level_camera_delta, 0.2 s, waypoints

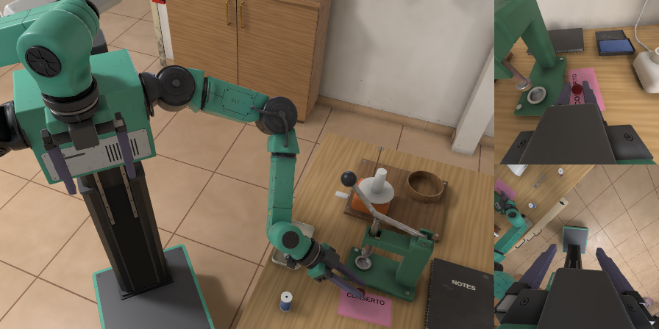R -229 503 466, 0 100 0, -93 0 -37, 80. L 269 978 538, 79 55 -26, -31 0 -95, 23. Camera 1850, 0 71 70, 100 0 0

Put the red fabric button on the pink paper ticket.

R499500501500500500500 L511515476499510501496
